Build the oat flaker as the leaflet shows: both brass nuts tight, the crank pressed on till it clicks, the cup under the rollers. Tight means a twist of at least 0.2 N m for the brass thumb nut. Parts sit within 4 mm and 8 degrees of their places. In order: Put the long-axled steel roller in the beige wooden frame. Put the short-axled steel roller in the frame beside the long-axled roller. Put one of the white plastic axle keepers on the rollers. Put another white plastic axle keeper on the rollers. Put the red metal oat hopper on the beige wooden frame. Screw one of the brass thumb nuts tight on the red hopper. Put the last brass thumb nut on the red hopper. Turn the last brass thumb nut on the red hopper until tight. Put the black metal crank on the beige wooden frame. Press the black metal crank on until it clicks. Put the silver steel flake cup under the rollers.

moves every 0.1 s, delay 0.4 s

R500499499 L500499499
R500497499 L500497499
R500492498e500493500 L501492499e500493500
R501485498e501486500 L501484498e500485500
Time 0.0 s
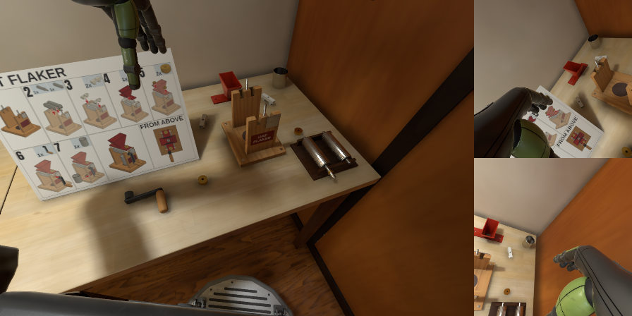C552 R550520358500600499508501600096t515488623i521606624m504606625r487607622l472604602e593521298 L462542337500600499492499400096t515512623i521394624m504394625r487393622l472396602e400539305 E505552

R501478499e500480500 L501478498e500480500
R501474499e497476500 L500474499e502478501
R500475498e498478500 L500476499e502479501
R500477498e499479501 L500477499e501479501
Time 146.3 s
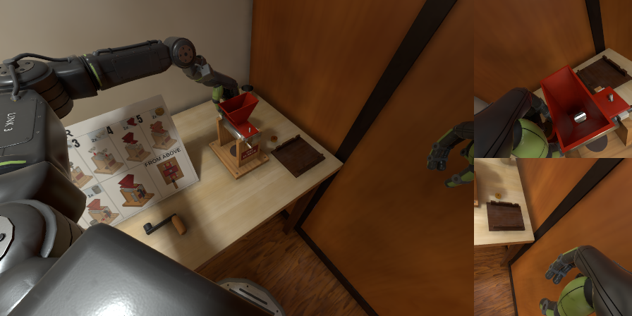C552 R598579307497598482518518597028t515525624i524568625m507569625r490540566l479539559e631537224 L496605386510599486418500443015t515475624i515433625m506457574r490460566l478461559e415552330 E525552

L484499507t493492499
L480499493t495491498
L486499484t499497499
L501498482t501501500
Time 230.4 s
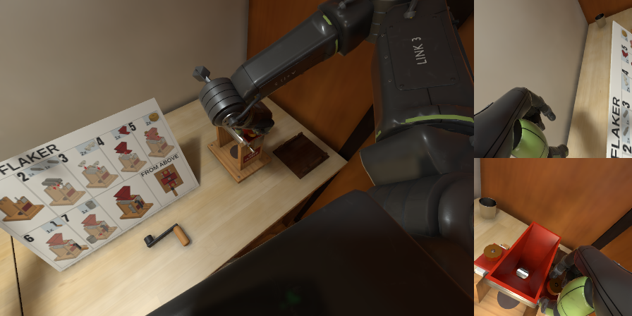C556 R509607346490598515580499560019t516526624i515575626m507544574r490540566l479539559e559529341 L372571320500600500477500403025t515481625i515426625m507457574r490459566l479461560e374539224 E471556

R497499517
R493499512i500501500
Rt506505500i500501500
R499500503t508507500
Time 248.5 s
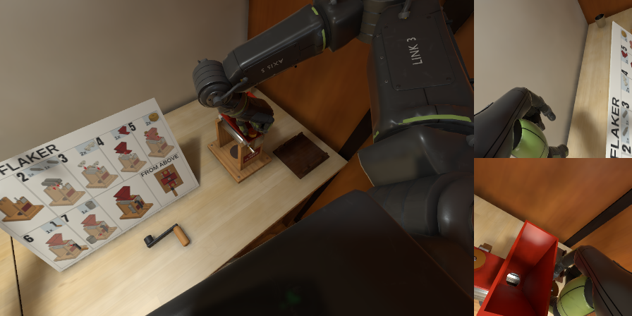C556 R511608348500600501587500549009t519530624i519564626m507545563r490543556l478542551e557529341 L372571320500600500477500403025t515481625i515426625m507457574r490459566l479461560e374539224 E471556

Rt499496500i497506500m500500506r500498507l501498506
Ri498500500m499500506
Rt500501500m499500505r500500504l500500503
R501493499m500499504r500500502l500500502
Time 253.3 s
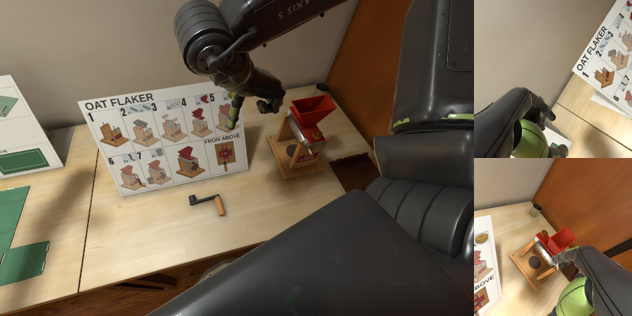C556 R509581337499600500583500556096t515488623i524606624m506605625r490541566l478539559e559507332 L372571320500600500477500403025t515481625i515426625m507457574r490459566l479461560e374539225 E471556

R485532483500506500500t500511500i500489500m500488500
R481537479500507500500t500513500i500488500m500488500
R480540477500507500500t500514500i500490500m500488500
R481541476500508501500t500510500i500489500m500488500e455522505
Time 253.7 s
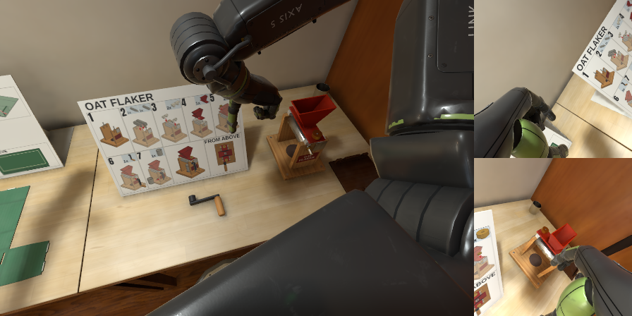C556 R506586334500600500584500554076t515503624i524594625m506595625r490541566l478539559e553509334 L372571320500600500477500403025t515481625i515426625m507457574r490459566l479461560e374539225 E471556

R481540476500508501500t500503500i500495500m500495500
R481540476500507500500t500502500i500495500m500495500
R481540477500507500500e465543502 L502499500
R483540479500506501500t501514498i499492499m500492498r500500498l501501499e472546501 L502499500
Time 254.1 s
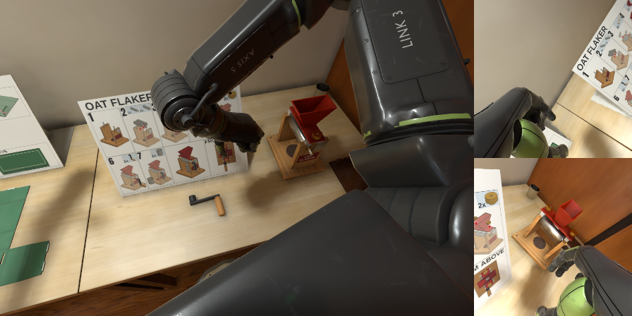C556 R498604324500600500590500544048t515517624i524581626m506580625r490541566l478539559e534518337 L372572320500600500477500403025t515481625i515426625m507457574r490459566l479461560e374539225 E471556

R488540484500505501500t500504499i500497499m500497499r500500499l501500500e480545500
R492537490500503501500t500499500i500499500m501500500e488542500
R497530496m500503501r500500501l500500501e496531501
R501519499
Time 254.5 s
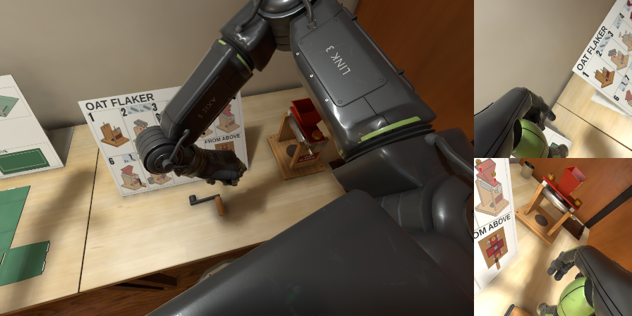C556 R489622314501600501594499534039t515521624i524575626m506575625r490541566l478539559e517534338 L372572321500600500477500403025t515481625i515426625m507457574r490459566l479461560e374539225 E471556

R502508500
Rt500499500
hold
hold
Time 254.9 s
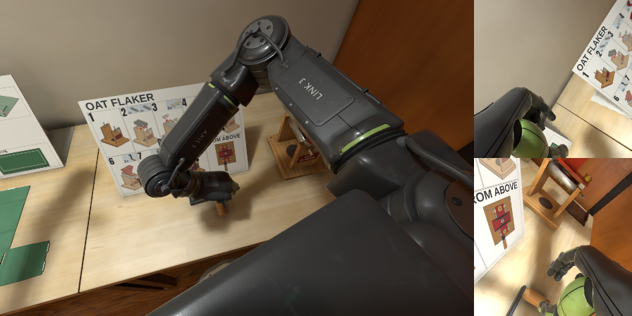C556 R487636312500600501595499531039t515520624i524574625m506574625r490541566l479539559e514548337 L372572321500600500477500403025t515481625i515426625m507457574r490459566l479461560e374539225 E471556

R501509499
R500518498e499520499
R500522498e502529499
R500522499499501501500
R501520499
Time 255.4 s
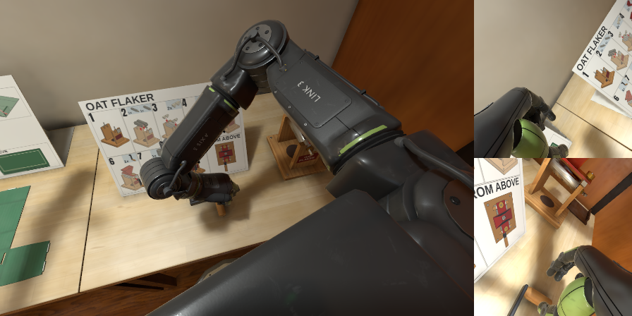C556 R487638312500600501595500531040t515520624i524574625m506575625r490541566l479539560e514550337 L372572320500600500477500403025t515481625i515426625m507457574r490459566l479461560e374539225 E471556

R501515499
R501508500
R501502500
hold
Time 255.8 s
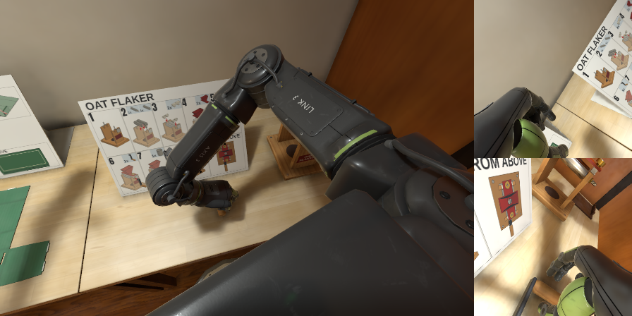C556 R487648311500600499595500530040t515520624i524574625m506575625r490541566l479539560e514559336 L372571321500600500477500403025t515481625i515426625m507457574r490459566l479461560e374539225 E471556

hold
Rt500505500i500495500m500495500
hold
Ri500495500
Rt500504500i500494500m500495500
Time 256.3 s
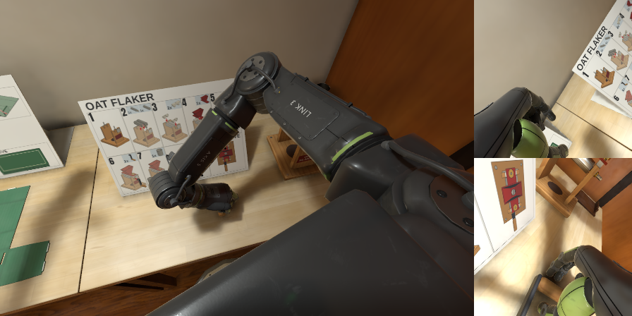C556 R487650311500600500595500531040t515520624i524574625m506575625r490541566l479539560e514561336 L372572320500600500477500403025t515481625i515426625m507457574r490459566l479461560e374539225 E471556

Rt500503500i500495500m500495500
Rt500503500i500494500
Rt500504500i500494500m500495500
Ri500499500m500495500
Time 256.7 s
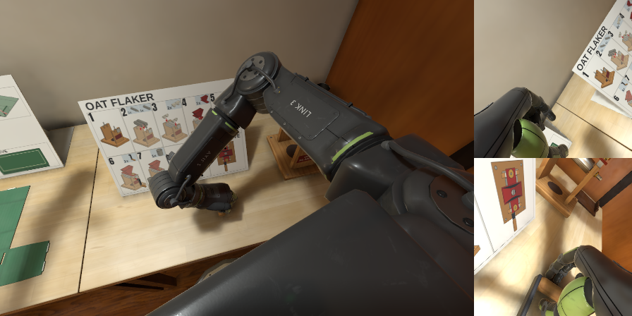C556 R487650311500600500595501531029t515525624i524568626m506569625r490541566l479539560e514561336 L372572320500600500477500403025t515481625i515426625m507457574r490459566l479461560e374539225 E471556

Rt500504500m500495500
Rt499500500i500499499m501500500
Rt500508498i499493498m500497498r500500499l500500499
Rt501517495i499489497m500492496r500500497l500500497
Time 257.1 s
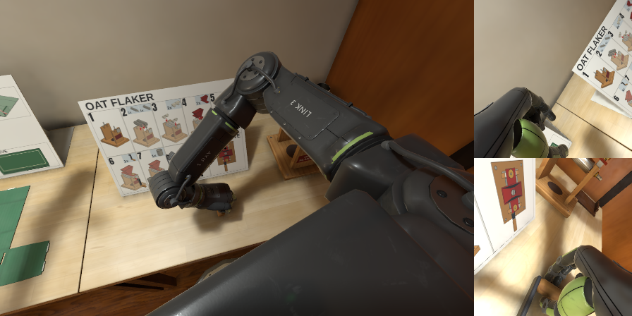C556 R487650311500600500595501531020t515528624i524563626m506563625r490541566l479539560e514561336 L372572321500600500477500403025t515481625i515426625m507457574r490459566l479461560e374539225 E471556

Rt502523492i498487496m499489495l501500497
Rr500500497
Rr500500497l501501498
Rl500500498
Ri498488496r500500497l500500498
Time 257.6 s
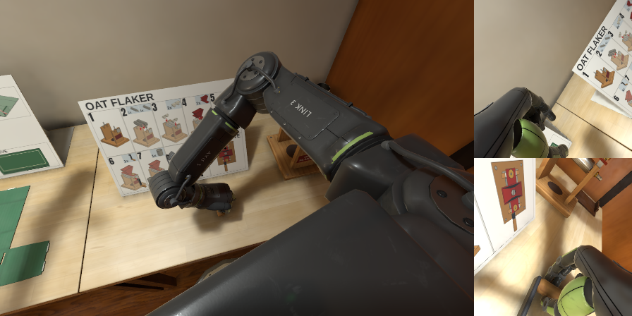C556 R487650311500600500595501531017t515530624i524561625m506562625r490541564l479539557e514561336 L372572321500600500477500403025t515481625i515426625m507457574r490459566l479461560e374539225 E471556

Rr500500497l500500498
hold
Rt503522493r500501497l500501498 Lt505498500i500496500m500500501
Lt528485498i501481499m499501515r500501507l500500501
Lt549463486i504458492m497472545r498493532l499500514
Rr499501498l500501499 Lt549444469i509441477m497419545r494453553l492479540
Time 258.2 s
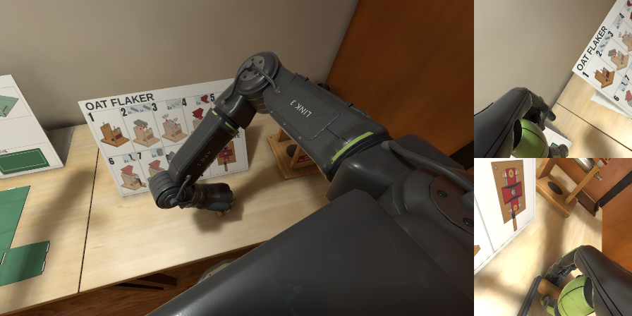C556 R487650311499600500595501531016t515530624i523561625m506562625r490541560l479540554e514561336 L372572321500600500477500403025t515481625i515426625m507457574r490459566l479461560e374539225 E471556

Lt522435456i509452475m499398516r491408534l483436537
Lt495447461i508473481m501420488r492408504l482422514
Lt486469476i504490490r499443483l486440490
Lt492490492i501500500m500492494l496476488
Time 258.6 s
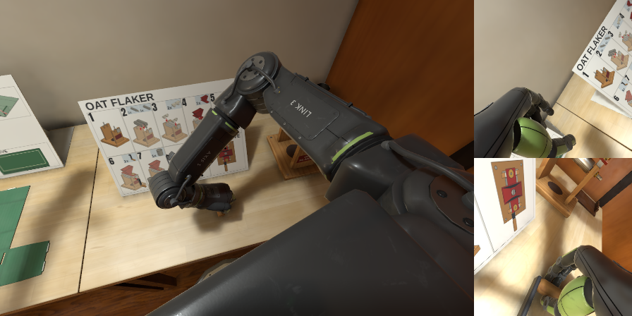C556 R487650311499600500595501531016t515530624i523561625m506562625r490541557l479541552e514561336 L372572321500600500477500403023t553460620i517397622m505448607r490459586l479462568e374539225 E471556

Lt497505505i494522518m499520511r502505503
Lt494521513i490556530m499567515r502542516l502521511
Lt483534513i492582523m501596483r505586498l510558508
Lt470544502i496569509m502579458r507586462l516575479
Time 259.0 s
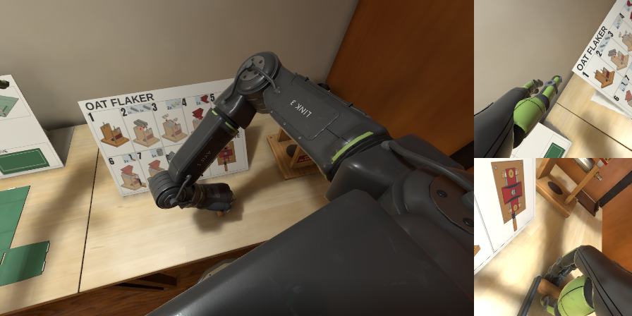C556 R487650311499600500595501531016t515530624i523561625m506562625r490542556l478541551e514561336 L372572321500600500477500403029t561399576i526358599m505353608r482363605l460385592e374539225 E471556

Lt470538493i500540498m502539456r506554451l514555462
Lt481524493i501512498l509522464
Lt490512498i500502499l504503484
Lt497503498i500502499m500501498r500501494l501501494
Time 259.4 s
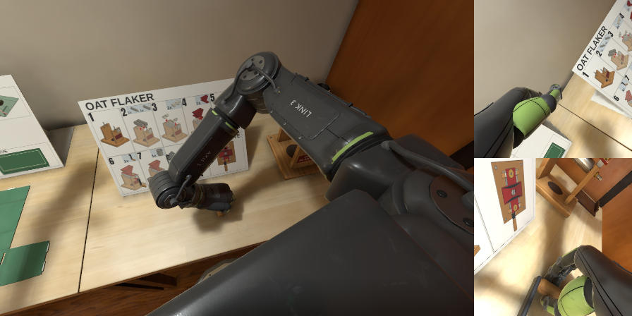C556 R487650311499600500595501531016t515530624i523561625m506562625r490542556l478541551e514561336 L372572320500600500477500403000t548423589i516423629m504437612r486427616l466422604e374539225 E471556

R501493499 L508500499501501501500t497503498i500505499m500500496r500500495l500500496
R501481499 L520503499503504502500i500500501m500501498
R502469500 L534507498506507504500i500502500m500500498
R504461502500500502500 L545510496508510505500i500502499m500499498
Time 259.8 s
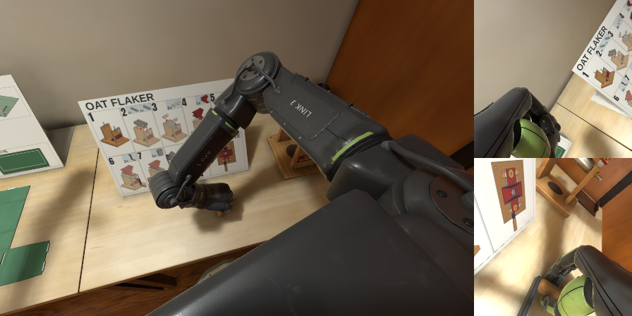C556 R487650311499600500595501531016t515530624i523561625m506562625r490542556l478541551e514561336 L372572320500600500477500403000t523454583i517448626m506457579r490460571l477462564e374539225 E471556

R508456505499500505500 L552511496510511505500
R513454509497500509500 L554511496510511505500
R518453511496500513500 L555512496510512505500i500502500e500504497
R520452513495500515500 L555513497510512505500i500503499
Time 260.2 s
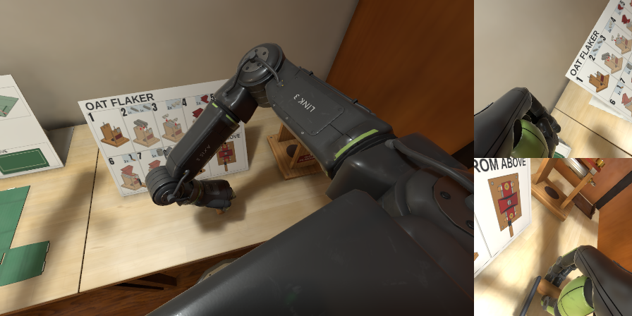C556 R487641311499600500595501531016t515530624i523561625m506561625r490542556l478541551e517553338 L382574320495600507470505405000t521456580i517450625m506457576r490460566l477461560e373542220 E471556

R524454514495501516500 L555513496511511504500i500502500
R528457514495501517500e580479495 L554512496511511502500i500499500
R535465514495500516500e587489486 L553513495511512502500i500499501
R542473514495501515500e591500474 L553513496511512502500i500499501
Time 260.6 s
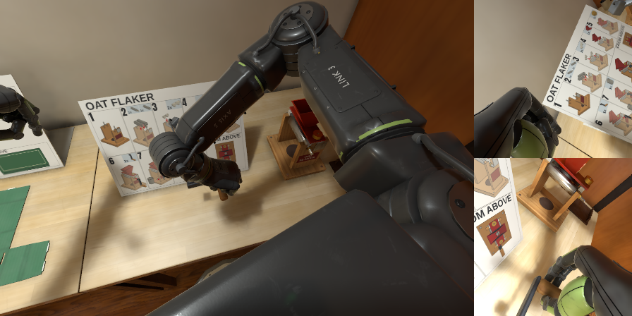C556 R492620316483598495594517530016t515530624i523561625m506561625r490542556l478541551e539538343 L405579320490597523453516413000t521456580i517452624m506456574r490460566l477461560e373543218 E471556

R548483513496501514500 L554514496511512501500
R552491510496501514500 L553513496512511500500
R553497509496501513500 L552513495512511500500
R553500509497501511500 L552514495512512501500
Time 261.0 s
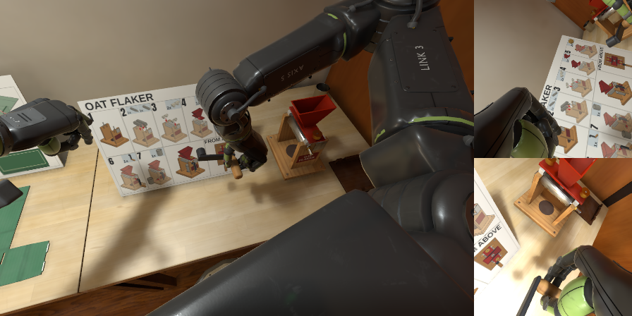C556 R504603322460591488586542527016t515530624i523561625m506561625r490542556l478541551e576534338 L428585319491591540438527426000t521456580i517453624m506456574r490460566l477461560e373549222 E471556

R552503507497500511500 L551514496512512501500
R551508504496500513500 L550514496512511500500
R548515499496501514500e527529424 L550513496512511500500
R545523494496501515500e516526428 L550513496513511501500
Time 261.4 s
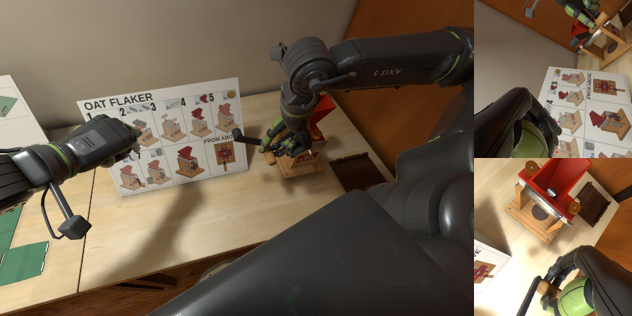C556 R525599327442579483576561523016t515530624i523561625m506561625r490542556l478541551e610547312 L450591318498583556427537443000t521456580i518454624m506456574r490460566l477461560e375561231 E471556

R540532489496501515500e507522436 L550514495513512500500
R532538484496500515500e502517445 L549513495512511499500
R526541480496500515500e498515454 L547513496511511499500
R523542479496501514500e495515464 L546513497510511499500
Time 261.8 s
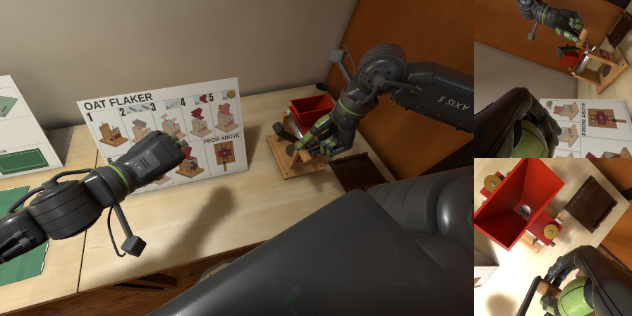C556 R547604329427565479562576518016t515530624i523561625m506561625r490542556l478541551e623559279 L473596318508571570418545464000t521456580i518454624m506456574r490460566l477461560e384579241 E471556

R519541485497501513500e495513479 L545513497510510498500
R513539496498500510500e496514497 L543512497510510497500
R506532506499500506500e497513510 L542512497510510496500
R498520514e499509518 L541512498509510496500
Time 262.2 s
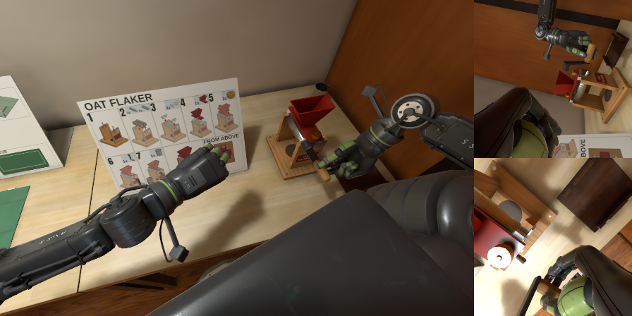C556 R560621322413544477542590511016t515530624i523561625m506561625r490542556l478541551e623567259 L495602317521558579414549486000t521456580i518454624m506456574r490460566l477461560e396594248 E471556

R496510512t503522492m500491497r500501500l500501499 L540512498509510496500
R497503506 L539511498509510496500
L534509497507508496500
L527507497505506497500
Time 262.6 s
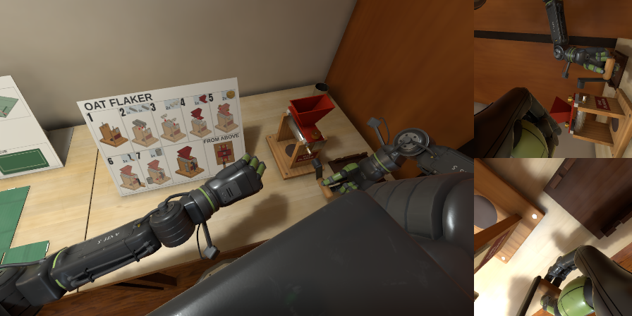C556 R565636321408531476530595508016t515530624i523561625m506561625r490542556l478541551e621572261 L515607317535545582416554506000t521456580i518454624m506456574r490460566l477461560e410606249 E471556

L516504498504504499500
L506501500
L500500500500501500500
hold
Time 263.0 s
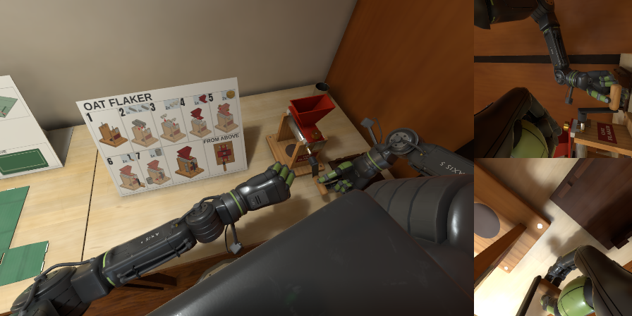C556 R564638323408532476530595509016t516530624i523561625m507562625r490543556l478542551e621572263 L532612316548533582421556523000t521456580i518454624m506456574r490460566l477461560e423613249 E471556

hold
hold
hold
L497499500
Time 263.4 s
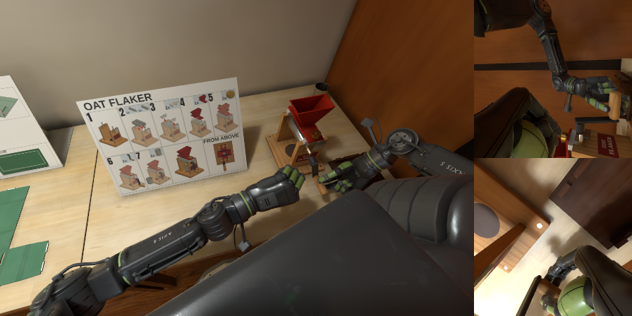C556 R564638323408532476531595509016t516530624i523561625m507562625r490543556l478542551e621572263 L535612316550531581422556527000t521456580i518454624m506456574r490460566l477461560e424613250 E471556

R498498500 L496499500
hold
hold
R499499499
hold
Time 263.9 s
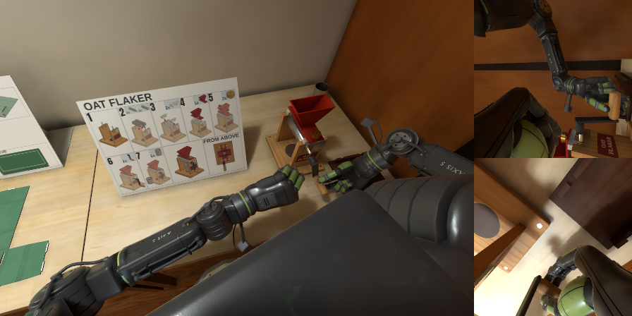C556 R564638324408532476531595509016t516530624i523561625m507562625r490543556l478542551e621572263 L534612316550531581422556527000t521456580i518454624m506456574r490460566l477461560e424613250 E471556

R500500503499500501500
R503502508499500503500
R503502508
hold
hold
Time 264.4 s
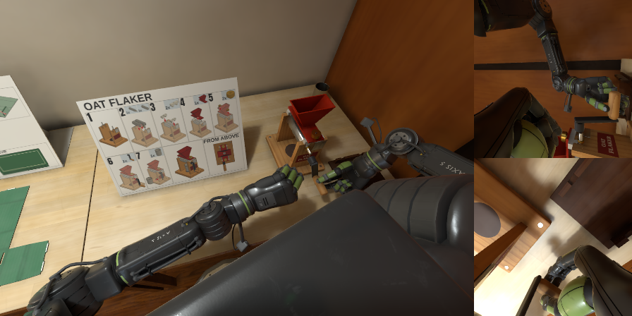C556 R564638324408531476530595508016t516530624i523561625m507562625r490543556l478542551e621572264 L534612316550531581422556527000t521456580i518454624m506456574r490460566l477461560e424613250 E471556

hold
hold
R499499500
R499499503
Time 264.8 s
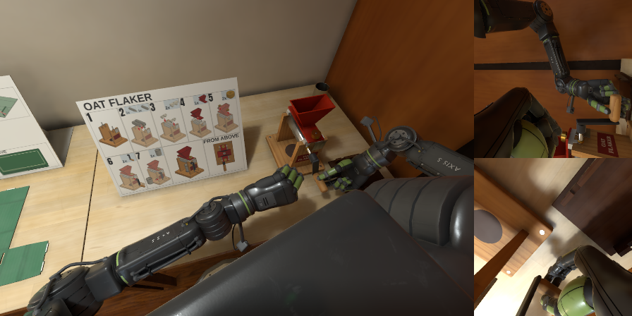C556 R565639326407529476528596508016t516530624i523561625m507562625r490543556l478542551e621573266 L534612316550531581422556527000t521456580i518454624m506456574r490460566l477461560e424613250 E471556

R498499505
R498498505500501500500
R498498505
R498499505
R497499505
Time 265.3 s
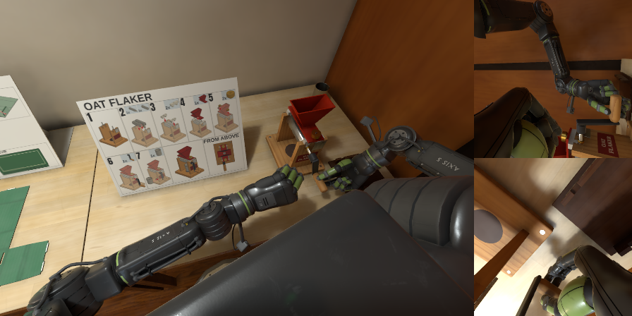C556 R564639327407529476528596508016t516530624i523561625m507562625r490543556l478542551e621573267 L534612316550531581422556527000t521456580i518454624m506456574r490460566l477461560e424613250 E471556

R498499505
R498499505
R498499503
hold
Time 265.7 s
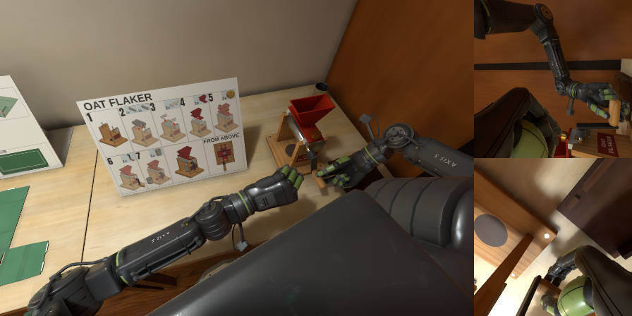C556 R564638329407529477528596507016t516530624i523561625m507562625r490543556l478542551e621573269 L534612316550531581422556527000t521456580i518454624m506456574r490460566l477461560e424613250 E471556

hold
L509502504
L520506509
L530509513500500499500
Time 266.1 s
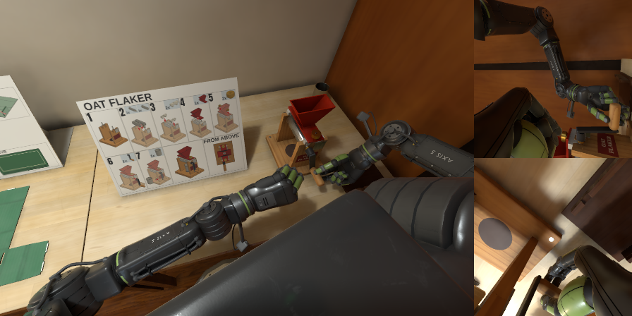C556 R563639331407529476528596507016t516530624i523561625m507562625r490543556l478542551e621573271 L534612316550531581422556527000t521456580i518454624m506456574r490460566l477461560e424613250 E471556

L534510515
L531509518
L524507520
L511504519
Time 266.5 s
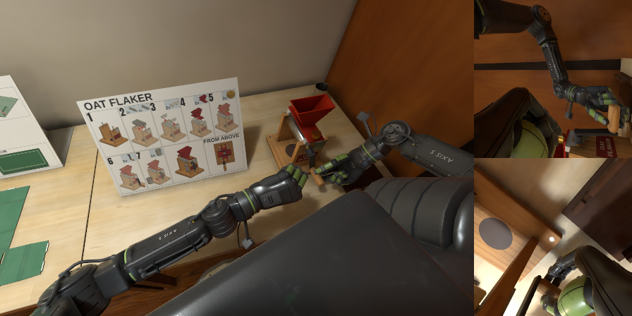C556 R563639331407529477528596508016t516530624i523561625m507562625r490543556l478542551e621573271 L540614319550531581422556527000t521456580i518454624m506456574r490460566l477461560e433614252 E471556

L500500516
L496499510
hold
hold
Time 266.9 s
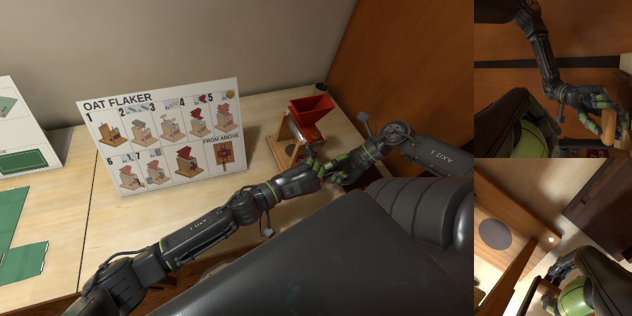C556 R563639331407529477528596508016t516530624i523561625m507562625r490543556l478542551e621573271 L552618328551530581422557527000t521456580i518454624m506456574r490460566l477461560e446614256 E471556

hold
hold
hold
hold
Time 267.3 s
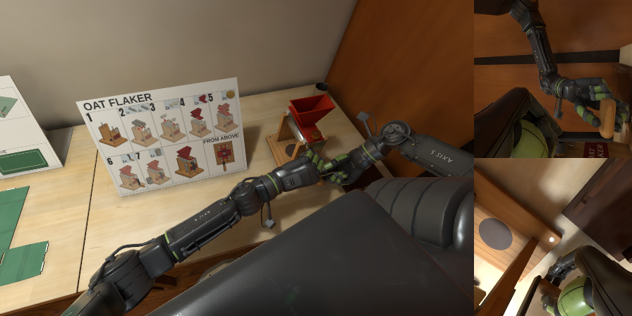C556 R563639331407529477528596508016t516530624i523561625m507562625r490543556l478542551e621573271 L552619331550530581422557527000t521456580i518454624m506456574r490460566l477461560e446613257 E471556

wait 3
Le501497503
Re499502500
Le499496505
hold
L499498502
L498498504
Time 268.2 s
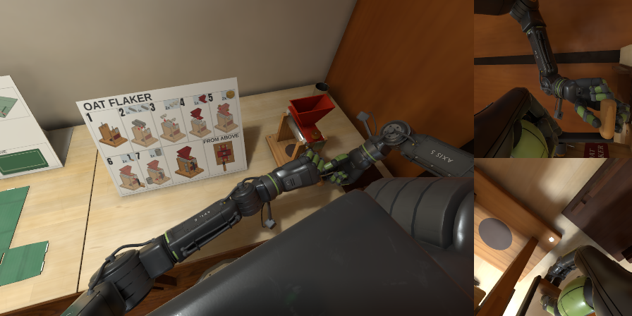C556 R563639331407529476528596508016t516530624i523561625m507562625r490543556l478542551e621573271 L552619331550530581422557527000t521456580i518454624m506456574r490460566l477461560e446613258 E471556

L498498505
L498499505
L497499506
L496500507i499498501
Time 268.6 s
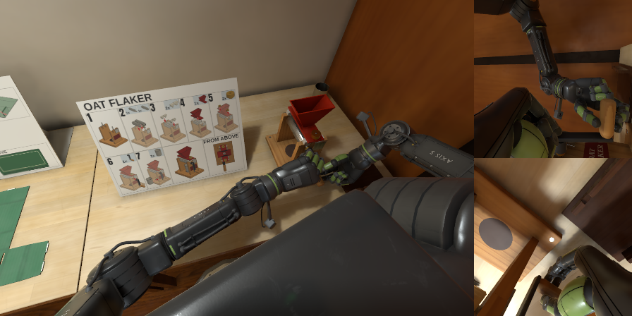C556 R563639331407529477528596508016t516530624i523561625m507562625r490543556l478542551e620573271 L552619332550531581422557527000t521456580i518454624m506456574r490460566l477461560e445611259 E471556

L496500510
L496500512i499498501
Rt500521492i499488496m499490496 L495500514i499498501
L495500516e502493508
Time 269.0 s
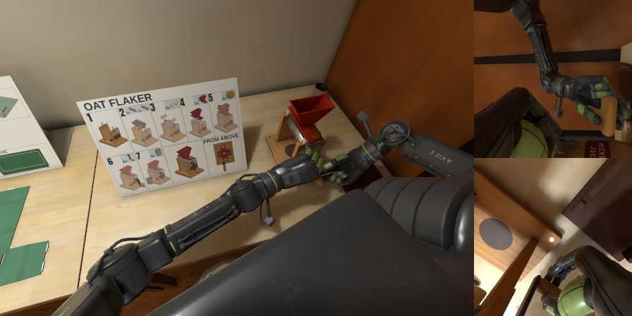C556 R563639332407529477528596508016t516530624i524562626m507562625r490543556l478542551e620573271 L552619333551530580423557528000t521456580i518454624m506456574r490460566l477461560e445611261 E471556

L495500518i499497501e503493509
R499500502500500500500 L499500502500500500500e501501499
L498501502500498500500
L500500502
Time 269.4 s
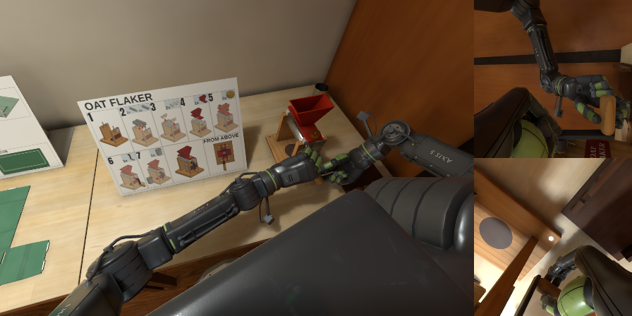C556 R563638332407529477528596508016t517530624i524562626m507561625r490543556l478542551e621574272 L551618334552530580423557529000t521456580i517453624m506456574r490460566l477461560e445609263 E471556

hold
Li499500500
hold
L498499501500499501500i500501500
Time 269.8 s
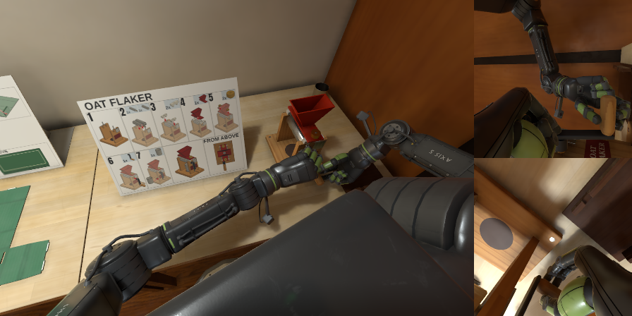C556 R563639332407529477528596508016t516530624i525561626m506561625r490543556l478542551e620574271 L552618333552530580423558528000t521456580i517451625m506456574r490460566l477461560e445611261 E471556

L500499494500498501500
L501499485501498501500
L495497478
L486494477500499501500
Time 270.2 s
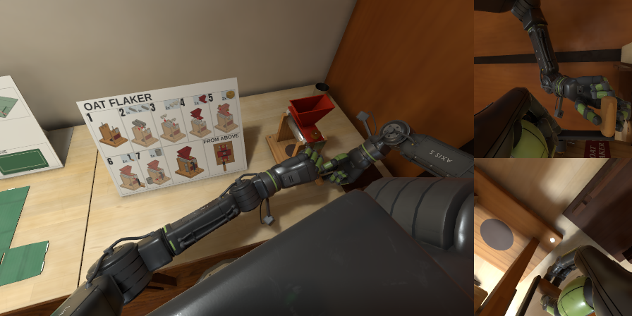C556 R563639332407529477528596508016t516530624i525561626m506561625r490543556l478542551e620574271 L551619333551530580423557527000t521456580i517451625m506456574r490460566l477461560e445611261 E471556

L478492480
L474491484
L472491486
L474491487
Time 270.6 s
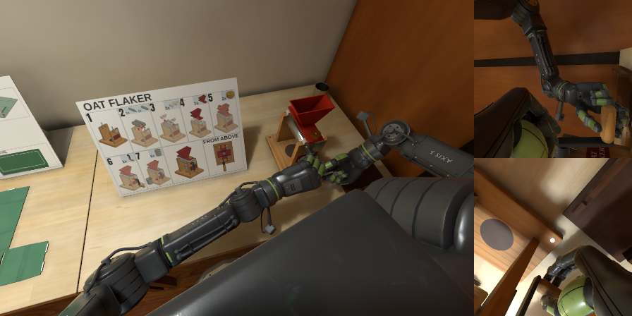C556 R563639332407529477528596508016t516530624i525561626m506561625r490543556l478542551e620573271 L549618325549531582421556526000t521456580i517452625m506456574r490460566l477461560e441614255 E471556

L478492490
L484494492
L491497495
hold
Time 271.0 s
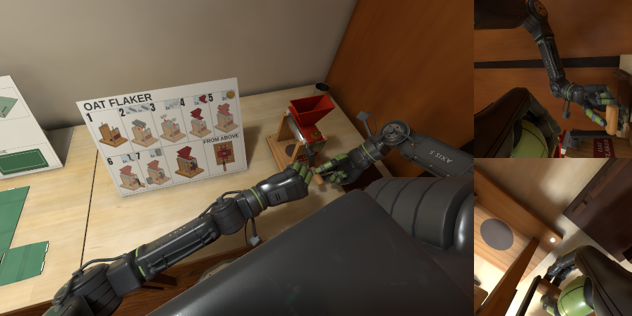C556 R563639332407529477528596508016t516530624i525561626m506561625r490543556l478542551e621573271 L538614319548531582421556526000t521456580i517452625m506456574r490460566l477461560e429614250 E471556

hold
R496500498499500503500
R492501497499500506500t501518495i498490497m499493497e496511499
R492500497499500507500t501515496i498491498m499494498e488532489
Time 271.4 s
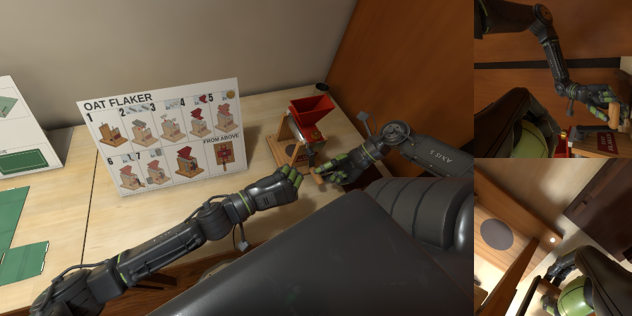C556 R563639332407529477528596508016t516530624i525561626m506561625r490543556l478542551e621573271 L534613317549531582421556526000t521456580i517452625m506456574r490460566l477461560e425614249 E471556

R490501497498500507500t501513497i498492498m499495498e477550484
R488501497498500507500t501511497m500495498e479540490 L499498499
R490501497498500506500t501509497i499492497
R495500498499500504500t501508498
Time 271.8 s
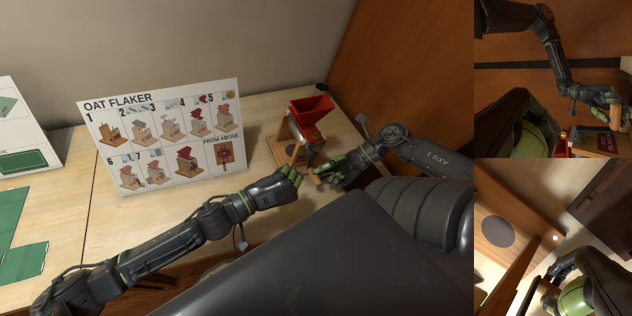C556 R561639331405522476521598506017t516530624i525562626m506562625r490543556l478542551e618580269 L534613317549531582421556526000t521456580i517452625m506456574r490460566l477461560e425614249 E471556

hold
Rt500508498
R499498500t500508498i498493498
Rt500506499i499495499m500496499
